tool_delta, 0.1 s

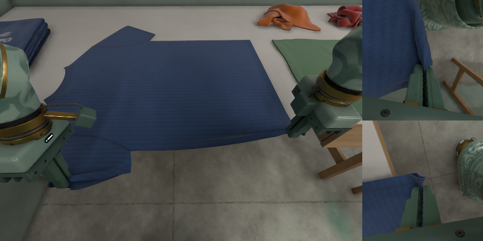R 265 330 206, 0 100 -1, 1 -1 -100, 4. L -228 324 93, 0 95 -31, 1 -31 -95, 3. Base. Head 0 54. Camera 1165, 0 81 58, 100 0 0

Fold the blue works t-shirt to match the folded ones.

R500498493497500500499 L500500479503500500498 B500500500 E500501
